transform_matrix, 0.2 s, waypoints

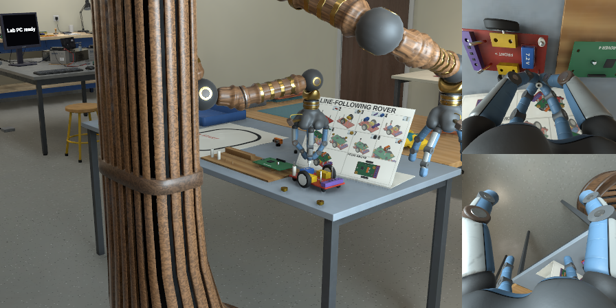R 514 -631 968, 0 0 -100, 0 100 0, 195, tips 0 -110 179, 109 0 179, 0 109 179, -109 0 179. L 551 -58 868, 0 0 -100, -71 70 0, 8, tips 0 14 178, 13 0 179, 0 -14 178, -14 0 178. Base. Camera -1030 -1512 1467, 61 74 -27, 77 -64 -1
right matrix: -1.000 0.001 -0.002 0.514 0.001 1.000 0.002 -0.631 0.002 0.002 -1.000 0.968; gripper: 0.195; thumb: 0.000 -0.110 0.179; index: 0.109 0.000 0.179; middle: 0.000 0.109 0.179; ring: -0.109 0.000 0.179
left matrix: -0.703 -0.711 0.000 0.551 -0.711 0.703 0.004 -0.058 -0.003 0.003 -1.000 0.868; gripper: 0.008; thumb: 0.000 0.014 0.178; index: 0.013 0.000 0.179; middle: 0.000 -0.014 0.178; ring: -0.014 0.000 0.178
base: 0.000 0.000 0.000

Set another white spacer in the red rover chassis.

right matrix: -1.000 0.001 -0.001 0.514 0.001 1.000 0.001 -0.631 0.001 0.001 -1.000 0.968
left matrix: -0.703 -0.711 0.001 0.550 -0.711 0.703 0.004 -0.058 -0.003 0.002 -1.000 0.860; gripper: 0.000; thumb: 0.000 0.002 0.172; index: -0.004 -0.001 0.168; middle: -0.001 0.004 0.168; ring: 0.002 0.000 0.168
